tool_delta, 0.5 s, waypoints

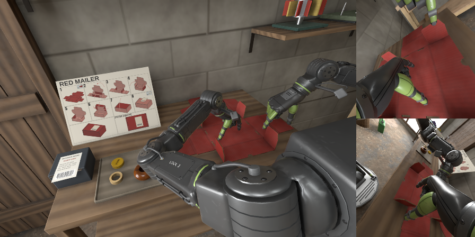R 342 426 529, -2 100 7, -98 -1 -19, 60, tips 15 -5 125, 15 96 126, 6 43 74, -10 40 66, -22 39 59. L 191 518 602, -1 100 -1, -86 -2 -51, 69, tips 15 11 124, 15 -104 124, 7 -43 74, -10 -40 66, -21 -39 60. Base. Camera 1379, -4 57 82, 100 8 0

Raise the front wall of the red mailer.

R501500507500500501489t500510500i500493500m500500501r500500500l500500500 L500500518500500501501t500500500i500500501m500500500r500500500l500500500 B499500500
